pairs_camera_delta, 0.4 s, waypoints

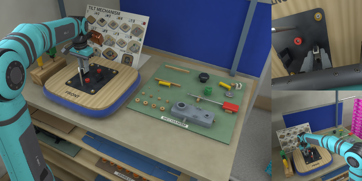R -257 -110 1170, 1 78 62, -87 -30 39, 22. Base. Camera 739, -1 -78 -63

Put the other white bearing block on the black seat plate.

position x=+0 y=-6 z=-6 rotation rx=+0.1 ry=+0.0 rz=-0.1 | base forward=+0 left=+0 turn_left=+0.0
